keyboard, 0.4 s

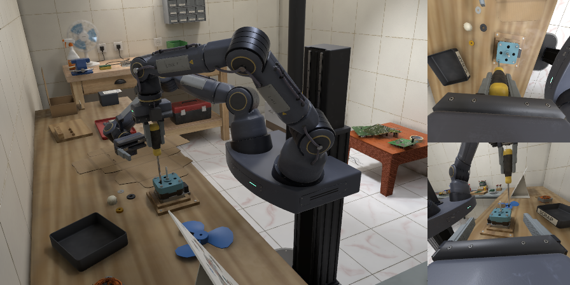R -278 509 1179, 65 7 -76, -76 0 -65, 110. L -199 406 1018, 0 100 0, 89 0 45, 29. Base. Camera 640, -2 38 92, 100 5 0

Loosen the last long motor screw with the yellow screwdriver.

L> d2 w1 i1 e51 x29
